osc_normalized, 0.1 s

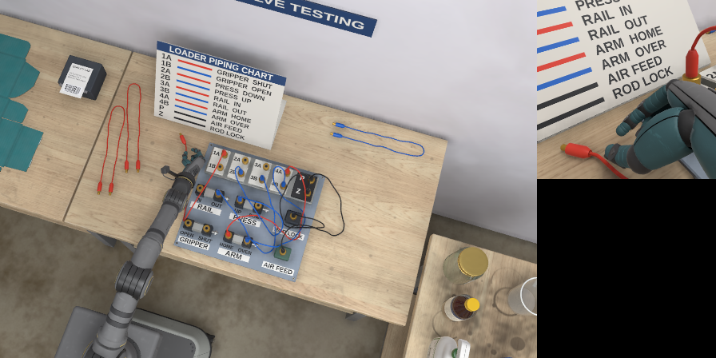R 752 2 33, 61 56 -56, 67 -74 0, 5, tips 12 27 104, 13 52 105, 5 36 63. Base. Camera 178 -419 1957, 28 7 -96, 30 -95 2

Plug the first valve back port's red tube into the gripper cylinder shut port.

[0.027, 0.030, -0.034, 0.002, -0.004, 0.014, 0.86, 0.000, 0.000, 0.000, 0.000, 0.000, 0.000, 0.000, 0.000, 0.000, 0.000, 0.000, 0.000]
